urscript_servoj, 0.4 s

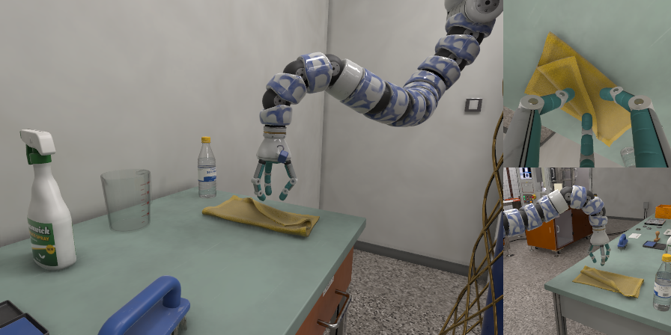R joints 25 13 -32 17 -52 -38 29, 796 -93 939, 4 -2 -100, 84 -54 4, 44, tips 0 -30 146, 26 15 146, -26 15 146. Torso joints 671. Camera 1005 624 1156, -21 -96 -19, -98 21 0
servoj([0.4396, 0.2292, -0.5535, 0.2964, -0.9069, -0.6683, 0.5105])
rq_move(176)
set_thumb([0.000, -0.030, 0.146])
set_index([0.026, 0.015, 0.146])
set_middle([-0.026, 0.015, 0.146])
set_torso([0.671])

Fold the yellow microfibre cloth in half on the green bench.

servoj([0.4453, 0.2462, -0.5400, 0.2669, -0.8092, -0.6684, 0.5302])
